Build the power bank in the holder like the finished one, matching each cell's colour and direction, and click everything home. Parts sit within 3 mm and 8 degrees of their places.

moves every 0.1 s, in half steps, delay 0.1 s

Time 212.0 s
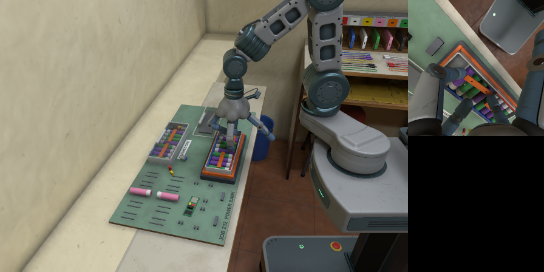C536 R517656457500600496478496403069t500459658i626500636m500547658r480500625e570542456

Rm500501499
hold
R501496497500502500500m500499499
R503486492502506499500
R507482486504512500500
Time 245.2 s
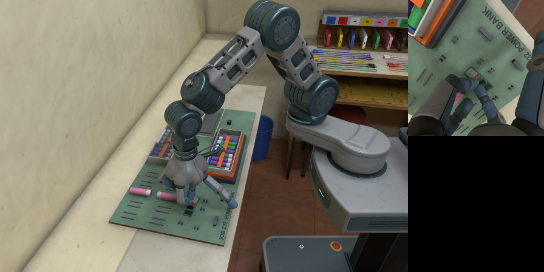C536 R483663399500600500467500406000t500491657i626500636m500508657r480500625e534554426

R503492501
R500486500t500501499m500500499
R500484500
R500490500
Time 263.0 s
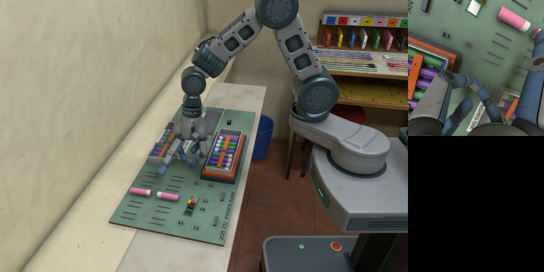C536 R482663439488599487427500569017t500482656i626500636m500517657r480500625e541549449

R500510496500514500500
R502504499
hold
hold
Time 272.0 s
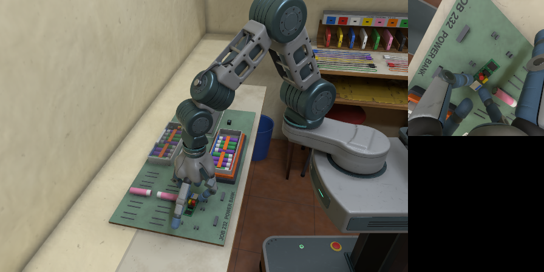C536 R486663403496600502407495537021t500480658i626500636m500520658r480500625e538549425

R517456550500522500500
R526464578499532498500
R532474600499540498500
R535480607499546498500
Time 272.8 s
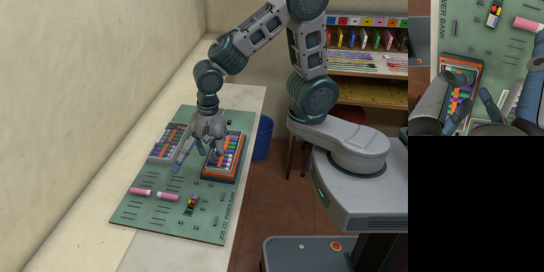C536 R498652439498600502439497579021t500480658i626500636m500520658r480500625e557542446

R536498609499546498500
R537500611499548498500
R538502608499548498500
R538504608499546498500
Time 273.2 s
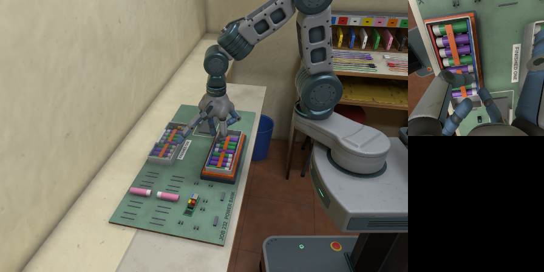C536 R506652463499600501471499596021t500480658i626500636m500520658r480500625e563542455

R536506609500546500500
R535510607500546500500
R535516603500544500500
R532520596500540500500
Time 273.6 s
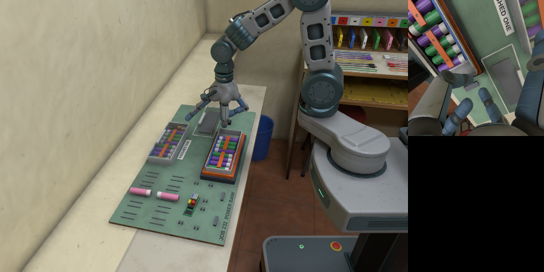C536 R513653486500600500505500600021t500480658i626500636m500520658r480500625e565544464

R523526573500530500500
R516528548500520500500
R508518523500510500500
R503506507
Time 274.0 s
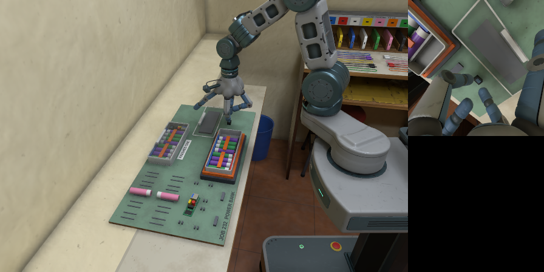C536 R518659500500600499525501597021t500480658i626500636m500520658r480500625e562546470

R500500500503500501500
hold
hold
Rt500498500m500502500
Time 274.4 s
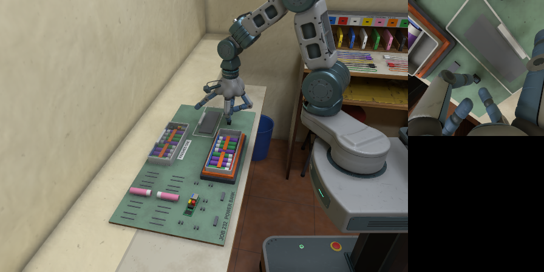C536 R518659500500600500525500597021t500480658i626500636m500520658r480500625e563546470

hold
Rt500498500
hold
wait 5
R500514500
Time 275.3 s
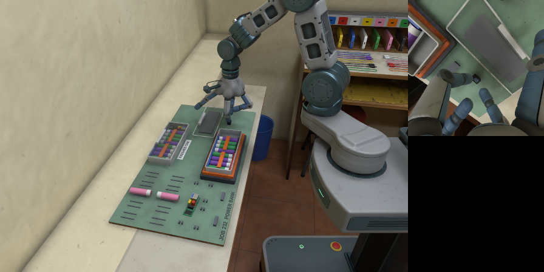C536 R518659500500600500525500597025t500478658i626500636m500522658r480500625e563546470

R500528500
R500530500500502500500
R500522500
R500510500500500500500
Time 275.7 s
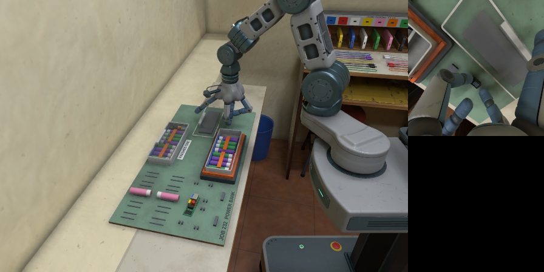C536 R518665500500600500526500597025t500478658i626500636m500522658r480500625e559547472

hold
hold
hold
Rt500504500m500496500
hold
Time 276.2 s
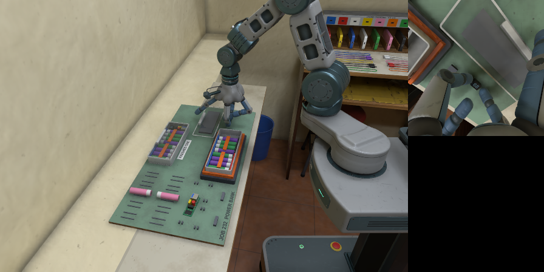C536 R518665500500600500526500597024t500479658i626500636m500522658r480500625e559548472

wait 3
Rt500501500m500498499
Rt500502499m500497499
Rm500496499
Rt500503499m500496499
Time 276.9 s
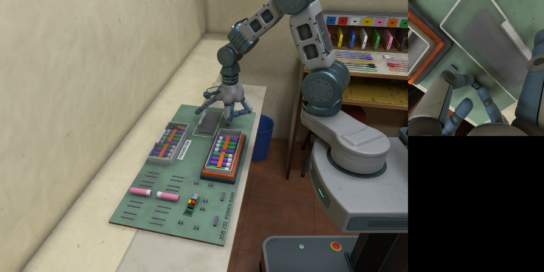C536 R518665500500600500526500597017t500482658i626500636m500518658r480500625e559548472

Rm500496499
hold
Rm500496498
R499498498
R499478494500498500500e517494494
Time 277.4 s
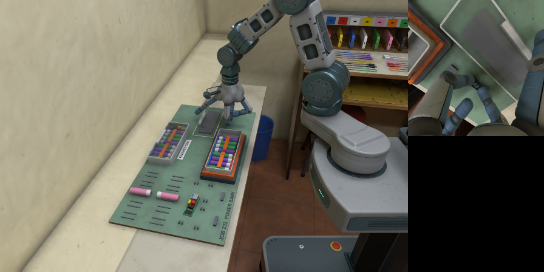C536 R518665500500600500526500597016t500482658i626500636m500518658r480500625e559548472

R495456485500494500500e529488482
R487448458500484500500
R474452426500472500500
R465462402499462498500
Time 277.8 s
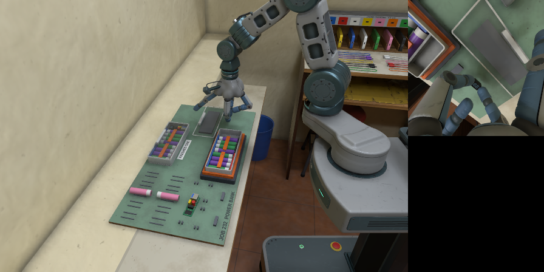C536 R516656494500600500517500598016t500482658i626500636m500518658r480500625e565544465

R465472393499458498500
R461480390499456498500
R462486387500456500500
R462490387498456501500
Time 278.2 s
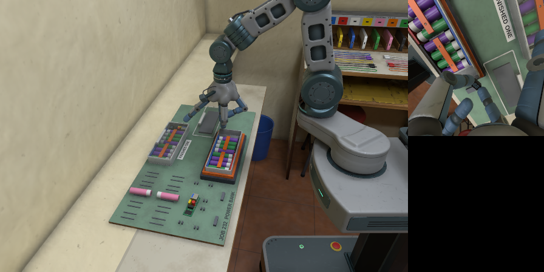C536 R508650471500600501486499599016t500482658i626500636m500518658r480500625e564542455

R463492389497458499500
R461496390499458498500
R460500388500456500500
R460502388498456501500
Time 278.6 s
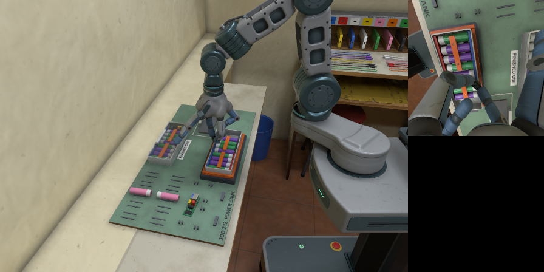C536 R500649447501600501455500589016t500482658i626500636m500518658r480500625e558542447

R460502388498456501500
R462506387500456500500
R463510389500456500500e450514455
R461514390498456501500
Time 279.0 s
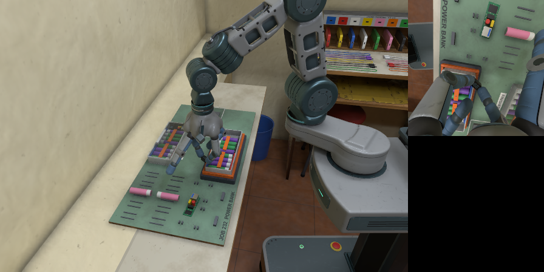C536 R492650422500600501428500570016t500482658i626500636m500518658r480500625e548544436

R463518394498458501500
R464526395498460501500
R468534404498464501500
R476538431498474501500
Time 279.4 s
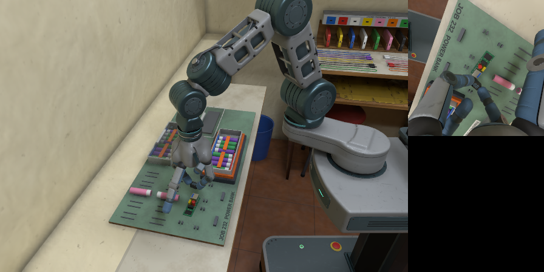C536 R485655399501600500410500545016t500482658i626500636m500518658r480500625e536549423

R485538459501484502500
R493524481499492503500
hold
R501500502
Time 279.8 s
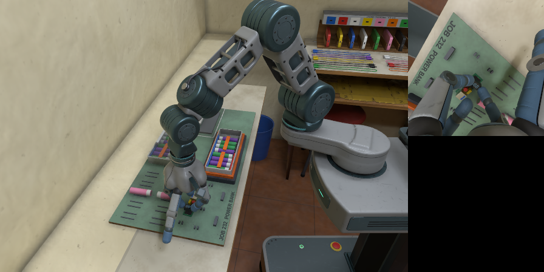C536 R482661391500600500406500534016t500482658i626500636m500518658r480500625e532552419

R499500503500500500500
hold
R500500500
R500506500
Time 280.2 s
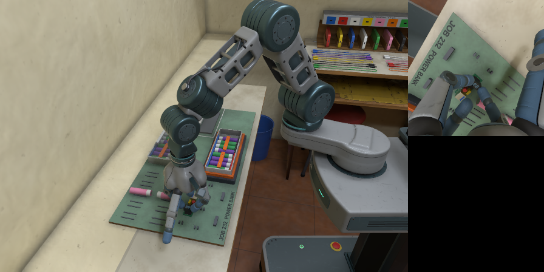C536 R482661391500600500406500534016t500482658i626500636m500518658r480500625e532552419

R500512500
R501512502
R501508502500498500500
hold
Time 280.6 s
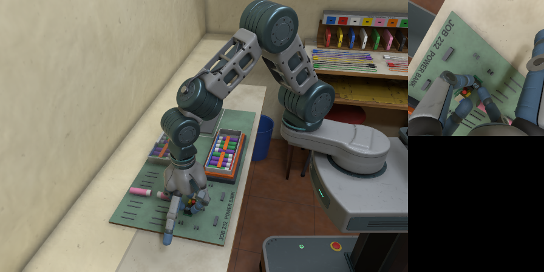C536 R482663391500600500406500534016t500482658i626500636m500518658r480500625e531553418

R500502500
hold
hold
Rt500494500m500506500
Rt500491500m500509500
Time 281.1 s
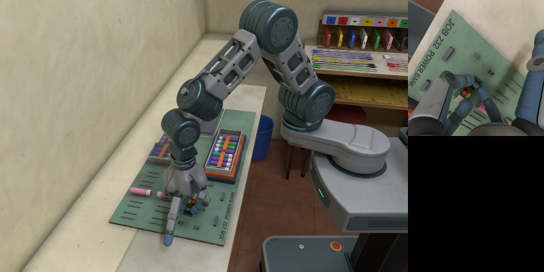C536 R482664391500600500406500534018t500481658i626500636m500518658r480500625e531553418

Rt500488499m500510499
Rt500497500m500504500
Rt500503500m500498500
hold
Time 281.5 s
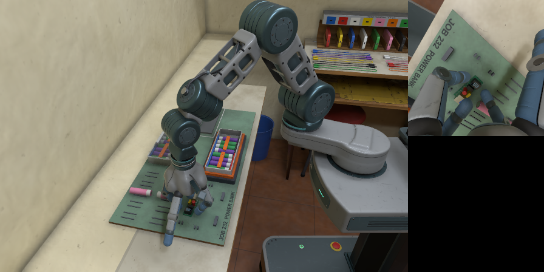C536 R482664391500600500406500534033t500474658i626500636m500526657r480500625e531553418

Rt500504500
Rm500498500
hold
hold
R498486501500492500500
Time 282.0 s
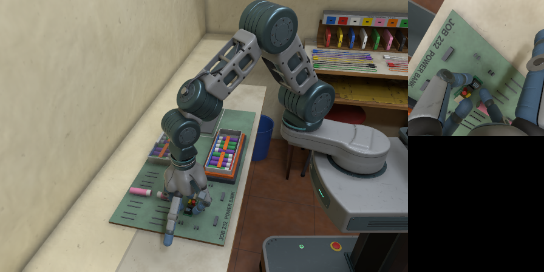C536 R482664391500600500406500534025t500478658i626500636m500522657r480500625e531553418

R499472503499478498500
R503476507499452498500
R505490511500426496500
R505498511502410495500
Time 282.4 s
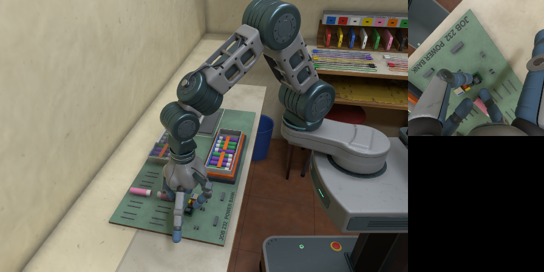C536 R483660393502600500400502500025t500478658i626500636m500522657r480500625e533551420

R502498510500404496500
R503498512500402496500
R505498511503402496500
R504500509504408498500
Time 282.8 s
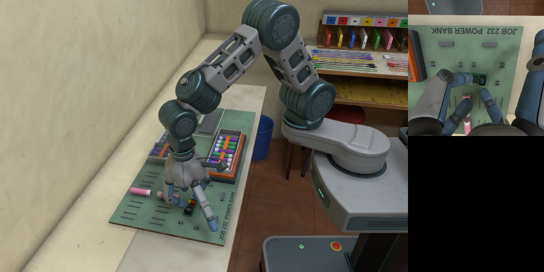C536 R483659395504600503425505434025t500478658i626500636m500522657r480500625e533552421

R503500507504418498500
R503504507504438498500e503510501
R503508505504460498500
R502514504502480499500
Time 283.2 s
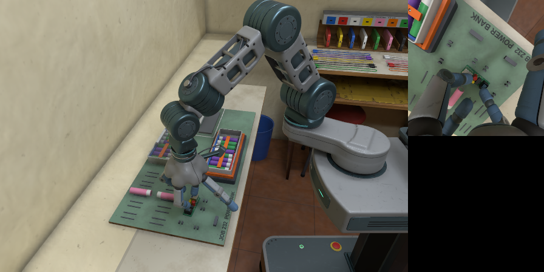C536 R484660397503600507463507407025t500478658i626500636m500522657r480500625e533553421

R500520500
R500518500
R501518502m500501501
R500522500t500499501m500503502
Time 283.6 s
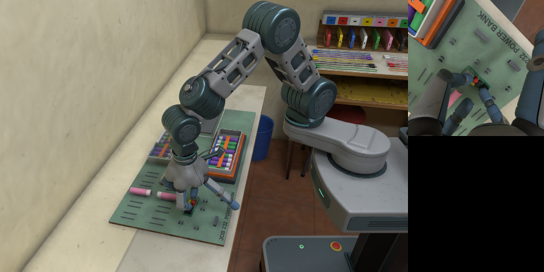C536 R484662397502600507466507406023t500479657i626500636m500521656r480500625e533554421

R500526500t500498502m500504503
Rt500498502m500507504
Rt500497503m500509505
R501516497t500495503m500512505
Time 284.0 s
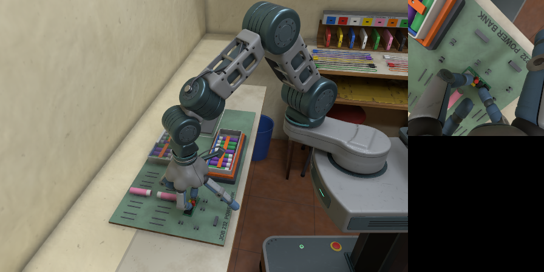C536 R484662397502600508466508406021t500479657i626500636m500519657r480500625e532554420

R502506499t500494504m500514506
R500498500t500494503m500517505
R501492502t500494502m500519505
R502488499t500499499m500518504
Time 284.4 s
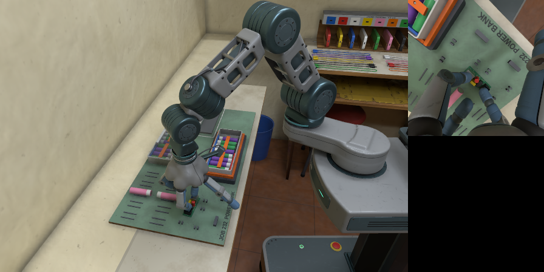C536 R484661397503600507466508406036t500473660i626500636m500528660r480500625e533553421

R501488497t500503498m500509501
R499490498t500505498m500494497
Rm500487496
Rt500502499m500487497
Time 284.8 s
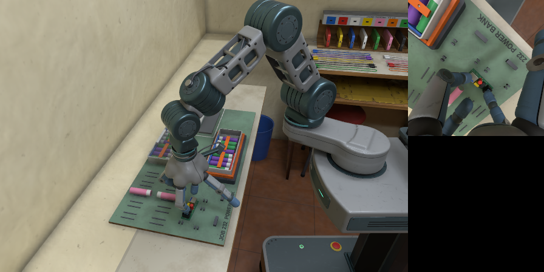C536 R484659397503600507466508406035t500477658i626500636m500531660r480500625e534553421

hold
R499500498m500495499
R496496486496500502500
R489494472493500503500
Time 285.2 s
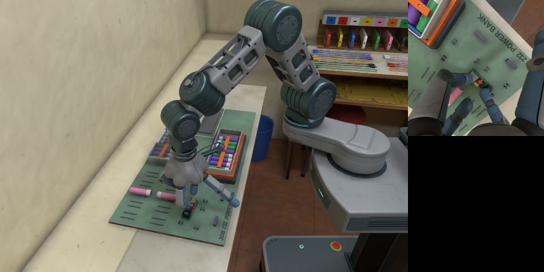C536 R484659396502600506466507406026t500478658i626500636m500523658r480500625e534553421

R485496463491502504500
R487502462490502502500
R491502476
hold
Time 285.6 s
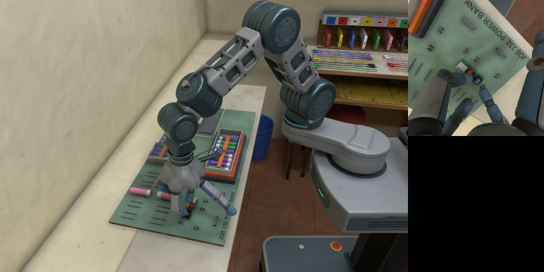C536 R481658389501600500465501406026t500478658i626500636m500522658r480500625e532553419

hold
hold
hold
Rt500511500m500490500
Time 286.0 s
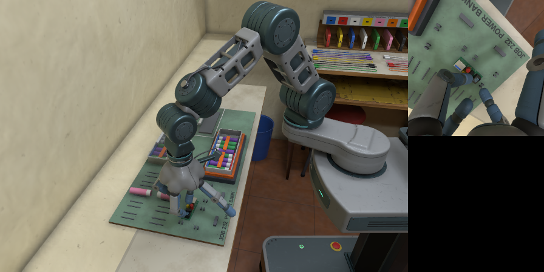C536 R481658388501600500465500406026t500478658i626500636m500522658r480500625e532554419

Rt500514499
Rm500489499
Rm500491498
hold
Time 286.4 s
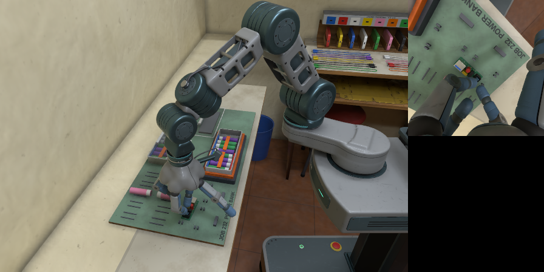C536 R481658388501600500465500406000t500491657i626500636m500511657r480500625e532553419

hold
hold
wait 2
R500512500
R502522499
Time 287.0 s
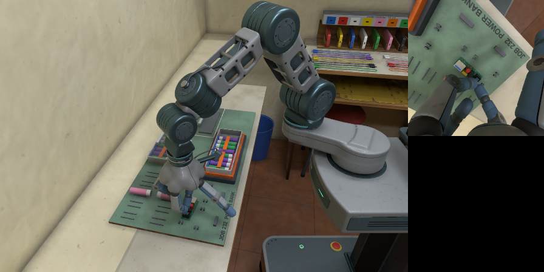C536 R481659388501600500465500406000t500491657i626500636m500509657r480500625e532554419

R500526500
R500522500
R500518500
R500516500t500501500
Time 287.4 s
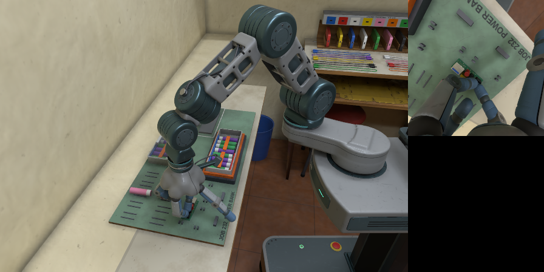C536 R481663388500600500465500406000t500491657i626500636m500508656r480500625e530555418

R500520500500500500500t500502500m500498499
R500522500t500503499
R500524500t500504499m500497499
R500522500t500504499m500496499
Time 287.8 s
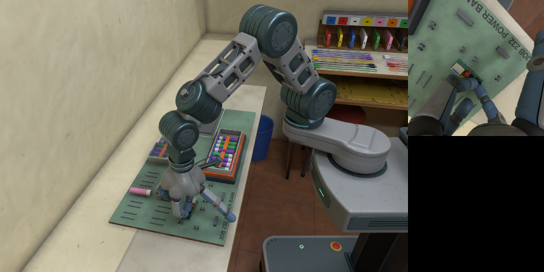C536 R481663389500600500465500406000t500492657i626500636m500508656r480500625e530555418

R500514500m500495499
R500506500
R500498500
R500492500t500500499m500499499
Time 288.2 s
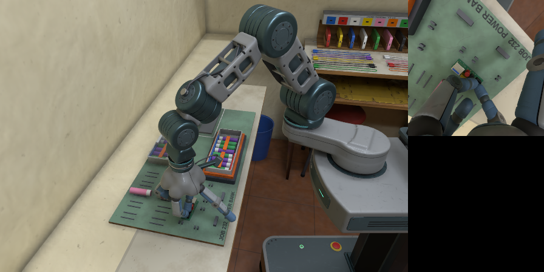C536 R481663388500600500465500406000t500492657i626500636m500508657r480500625e531555418

R500486500
R500484500
R500490500
R500496500t500501500
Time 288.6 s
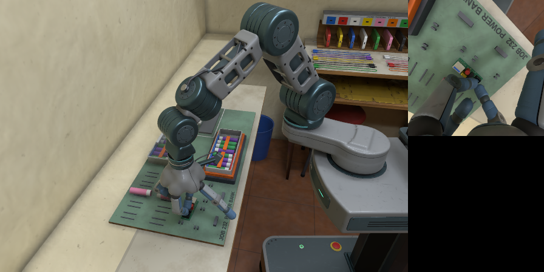C536 R481660388500600500465500406000t500491657i626500636m500508657r480500625e532554419

hold
hold
Rt500489501m500510501
hold
Rm500510501
